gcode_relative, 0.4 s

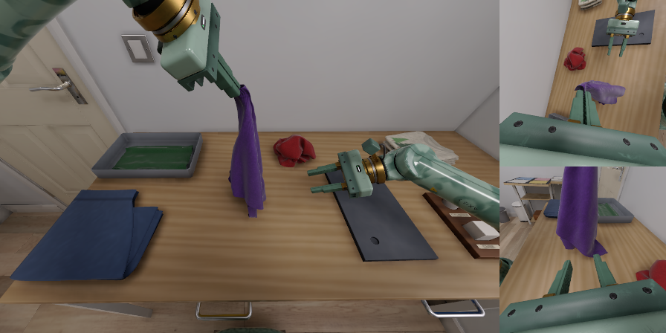R 479 -176 151, 11 89 -44, 97 0 25, 40. L 490 30 395, 43 -42 -80, -88 0 -48, 2. Base. Head 0 46. Camera 180 0 516, 70 0 -72, 0 -100 0

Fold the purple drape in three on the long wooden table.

T2 G91 G1 X-3.3 Y-1.1 Z1.9 A0.0 B0.0 C0.0 S0.0
